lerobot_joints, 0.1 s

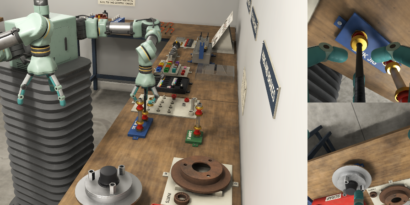R joints 110 70 -84 116 -126 138 120, 383 -369 283, 0 0 -100, 55 84 0, 142, tips 0 -82 147, 71 41 147, -71 41 147. L joints 93 32 -100 103 -119 97 39, 488 132 101, 0 0 -100, 100 -6 0, 36, tips 0 27 132, 23 -12 132, -22 -13 132. Torso joints 404. Base. Camera 1246 -1190 776, -43 81 -40, 87 49 3
{"right_j1.pos": 109.8, "right_j2.pos": 69.6, "right_j3.pos": -84.4, "right_j4.pos": 116.1, "right_j5.pos": -125.7, "right_j6.pos": 138.3, "right_j7.pos": 119.9, "right_grip.pos": 100, "right_thumb_x.pos": 0.0, "right_thumb_y.pos": -81.8, "right_thumb_z.pos": 146.7, "right_index_x.pos": 70.7, "right_index_y.pos": 40.8, "right_index_z.pos": 146.7, "right_middle_x.pos": -70.7, "right_middle_y.pos": 40.8, "right_middle_z.pos": 146.7, "left_j1.pos": 93.1, "left_j2.pos": 31.6, "left_j3.pos": -100.3, "left_j4.pos": 103.2, "left_j5.pos": -119.2, "left_j6.pos": 96.9, "left_j7.pos": 38.7, "left_grip.pos": 26, "left_thumb_x.pos": 0.0, "left_thumb_y.pos": 27.3, "left_thumb_z.pos": 131.6, "left_index_x.pos": 22.7, "left_index_y.pos": -12.0, "left_index_z.pos": 131.7, "left_middle_x.pos": -22.4, "left_middle_y.pos": -12.6, "left_middle_z.pos": 131.8, "t1.pos": 404.4, "forward.pos": 0.0, "left.pos": 0.0, "turn_left.pos": 0.0}

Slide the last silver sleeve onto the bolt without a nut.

{"right_j1.pos": 109.8, "right_j2.pos": 69.6, "right_j3.pos": -84.4, "right_j4.pos": 116.2, "right_j5.pos": -125.7, "right_j6.pos": 138.3, "right_j7.pos": 119.9, "right_grip.pos": 100, "right_thumb_x.pos": 0.0, "right_thumb_y.pos": -81.8, "right_thumb_z.pos": 146.7, "right_index_x.pos": 70.7, "right_index_y.pos": 40.8, "right_index_z.pos": 146.8, "right_middle_x.pos": -70.7, "right_middle_y.pos": 40.8, "right_middle_z.pos": 146.8, "left_j1.pos": 100.4, "left_j2.pos": 32.1, "left_j3.pos": -98.6, "left_j4.pos": 103.0, "left_j5.pos": -114.4, "left_j6.pos": 102.6, "left_j7.pos": 34.6, "left_grip.pos": 28, "left_thumb_x.pos": 0.0, "left_thumb_y.pos": 28.2, "left_thumb_z.pos": 131.7, "left_index_x.pos": 24.7, "left_index_y.pos": -13.0, "left_index_z.pos": 131.7, "left_middle_x.pos": -24.4, "left_middle_y.pos": -13.6, "left_middle_z.pos": 131.8, "t1.pos": 404.5, "forward.pos": 0.0, "left.pos": 0.0, "turn_left.pos": 0.0}
